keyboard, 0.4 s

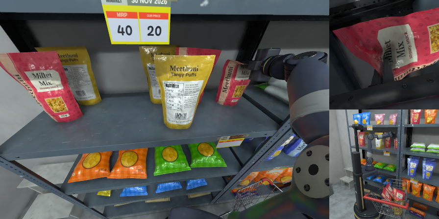R 367 141 525, -7 21 98, 2 98 -20, 2. Base. Head 13 38. Camera 1616, 0 61 79, 100 0 0

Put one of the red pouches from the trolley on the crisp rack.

> r4 x2
